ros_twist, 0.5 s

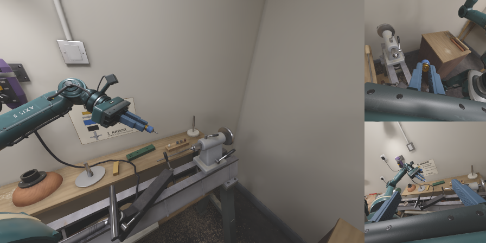R 313 -167 543, 38 90 -20, 89 -41 -18, 110. L 400 254 335, 19 -85 -48, -98 -22 0, 15. Base. Head 18 26. Camera 117 28 511, 86 28 -43, 31 -95 0

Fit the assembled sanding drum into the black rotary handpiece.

right_twist: {linear: {x: 0.000, y: 0.000, z: 0.000}, angular: {x: 0.00, y: 0.00, z: 0.00}}
right_gripper: {position: 0.110}
left_twist: {linear: {x: 0.000, y: 0.000, z: 0.000}, angular: {x: 0.00, y: 0.00, z: 0.00}}
left_gripper: {position: 0.000}
cmd_vel: {linear: {x: -0.095, y: 0.010}, angular: {z: 0.465}}
head: {pan: 0.00, tilt: 0.00}
